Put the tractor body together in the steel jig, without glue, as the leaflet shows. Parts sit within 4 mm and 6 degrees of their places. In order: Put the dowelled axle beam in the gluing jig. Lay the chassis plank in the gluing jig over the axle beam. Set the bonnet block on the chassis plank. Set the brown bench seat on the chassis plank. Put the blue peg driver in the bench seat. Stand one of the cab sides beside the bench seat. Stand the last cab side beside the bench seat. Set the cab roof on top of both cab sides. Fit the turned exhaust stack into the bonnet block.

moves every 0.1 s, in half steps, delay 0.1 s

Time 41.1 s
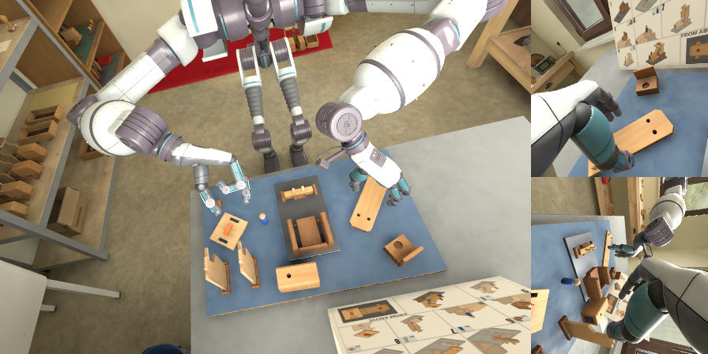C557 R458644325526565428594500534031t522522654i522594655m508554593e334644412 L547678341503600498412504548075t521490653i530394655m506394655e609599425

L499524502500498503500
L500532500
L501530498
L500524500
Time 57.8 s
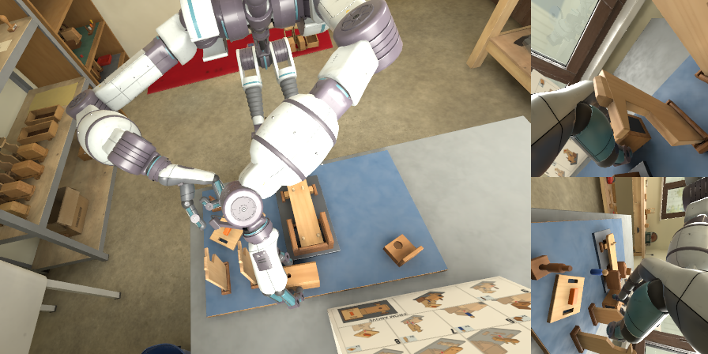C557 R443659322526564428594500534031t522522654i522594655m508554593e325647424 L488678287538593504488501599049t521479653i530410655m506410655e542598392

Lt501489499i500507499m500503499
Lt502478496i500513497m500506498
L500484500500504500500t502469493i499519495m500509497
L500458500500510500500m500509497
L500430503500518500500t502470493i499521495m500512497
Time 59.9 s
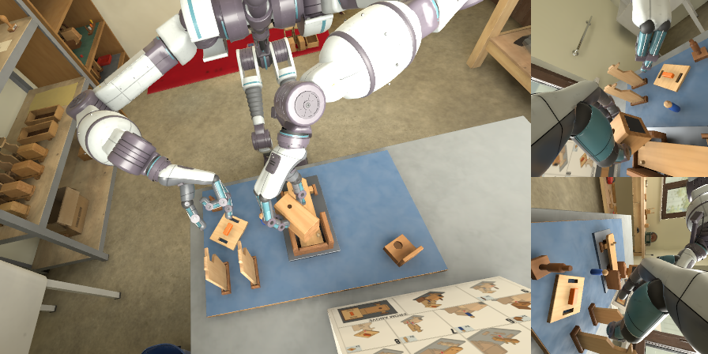C557 R443659322526564428594500534031t522522654i522594655m508554593e325648424 L492652322525592470576501565044t521477653i529413655m505412655e593585417

L510514570502538501500e554524535
L510516570502538501500e555530536
L510516570503538500500e551534533
L511518568503538500500e545532531
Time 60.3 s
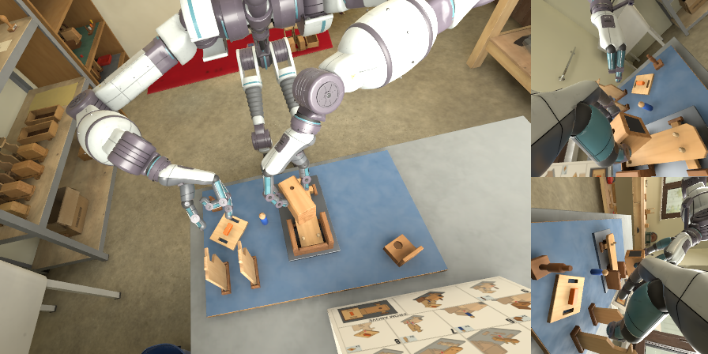C557 R443659322526564428594500534031t522522654i522594655m508554593e325647424 L493654336516592464591501542044t521477653i529413655m505412655e605589425

L509516564503536500500e539528529
L507520550502528501500e527526520
L504526525t501470492i500520494
L501526506503504500500
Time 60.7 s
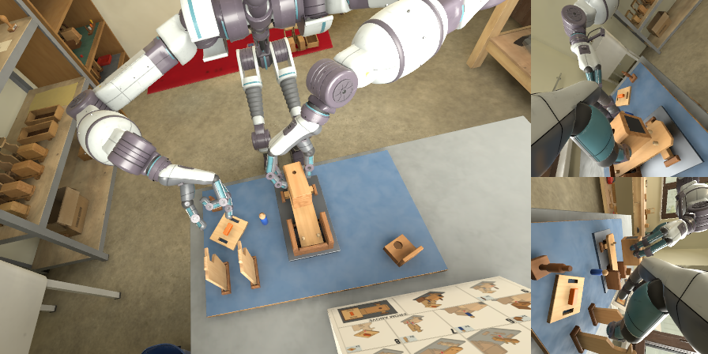C557 R443659322526564428594500534031t522522654i522594655m508554593e325648423 L495658349507592462598500519044t522477653i529413655m505412655e613595431

L500520500
L500510500
L499504502
hold
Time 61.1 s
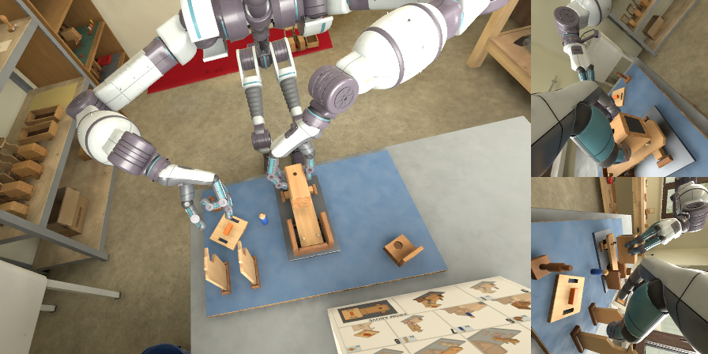C557 R443659322526564428594500534031t522522654i522594655m508554593e325648423 L495662349507593463599500517044t521477653i530413655m505412655e613597430

hold
hold
L504504501497502500500
L506510502494502501500
L506514502494500501500
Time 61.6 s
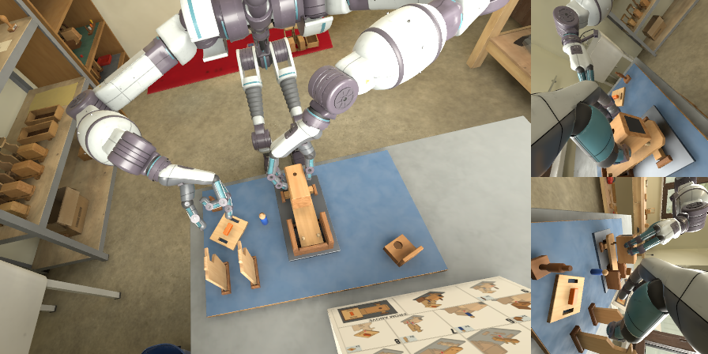C557 R443659322526564428594500534031t522522654i522594655m508554593e325648423 L495662349506592462599500516044t521477653i530413655m505412655e613598430

L503514502
L499516502
L499518502
L500520500
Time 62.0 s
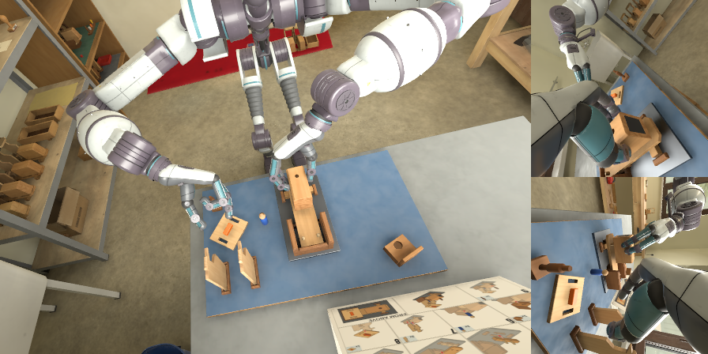C557 R443659322526564428594500534031t522522654i522594655m508554593e325648423 L496666350506592460599501516044t521477653i530413655m505412655e615600431

L500518500
L500512500e497498498
hold
hold
